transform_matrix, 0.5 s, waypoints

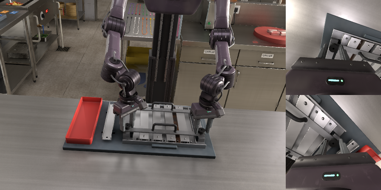R 579 -166 67, 0 0 -100, 72 -70 -1, 39. L 577 135 68, 1 1 -100, 20 -98 0, 39. Base. Camera 1433 -131 739, -85 2 -52, -2 100 7
right matrix: 0.697 0.717 -0.003 0.579 0.717 -0.697 0.005 -0.166 0.001 -0.005 -1.000 0.067; gripper: 0.039
left matrix: 0.979 0.202 0.005 0.577 0.202 -0.979 0.005 0.135 0.006 -0.004 -1.000 0.068; gripper: 0.039
base: 0.000 0.000 0.000

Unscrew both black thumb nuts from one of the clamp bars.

right matrix: 0.928 -0.372 -0.001 0.579 -0.372 -0.928 0.003 -0.166 -0.002 -0.002 -1.000 0.068
left matrix: 0.559 -0.829 0.000 0.578 -0.829 -0.559 0.000 0.135 0.000 0.000 -1.000 0.068
